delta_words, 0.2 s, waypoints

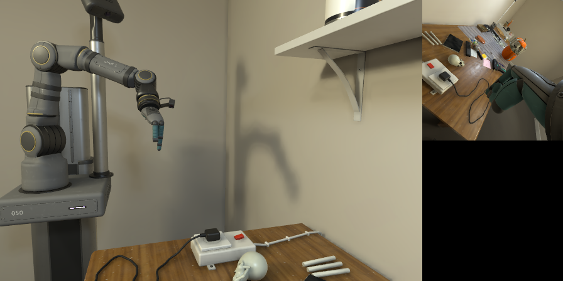R -144 96 712, 5 100 -2, 34 -4 -94, 0, tips 19 37 68, 14 41 105, 5 37 62. Camera 390, 0 11 99, 100 -1 0

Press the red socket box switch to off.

R right 54 down 37 tipnear 1 ccw 3 tipright 3t500500500i500500500m500500500
